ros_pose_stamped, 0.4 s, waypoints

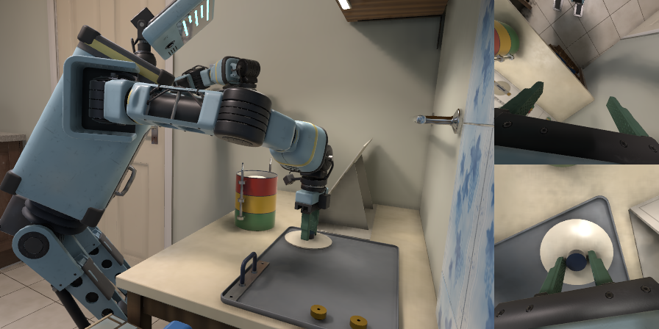R 559 -284 28, -1 0 -100, 73 68 -1, 40. L 478 191 295, 0 0 -100, 0 100 0, 110. Base. Camera 192 -1082 346, 23 96 -16, 97 -22 4
right_pose: {position: {x: 0.5587, y: -0.2836, z: 0.0282}, orientation: {x: -0.399, y: -0.917, z: 0.005, w: 0.005}}
right_gripper: {position: 0.0401}
left_pose: {position: {x: 0.4780, y: 0.1912, z: 0.2951}, orientation: {x: 0.000, y: 1.000, z: 0.000, w: 0.000}}
left_gripper: {position: 0.1100}
base: {forward: 0.0000, left: 0.0000, turn_left: 0.000}

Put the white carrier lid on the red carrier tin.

right_pose: {position: {x: 0.5586, y: -0.2835, z: 0.0283}, orientation: {x: -0.399, y: -0.917, z: 0.004, w: 0.005}}
right_gripper: {position: 0.0264}
left_pose: {position: {x: 0.4777, y: 0.1914, z: 0.2950}, orientation: {x: 0.000, y: 1.000, z: 0.000, w: 0.000}}
base: {forward: 0.0000, left: 0.0001, turn_left: 0.000}
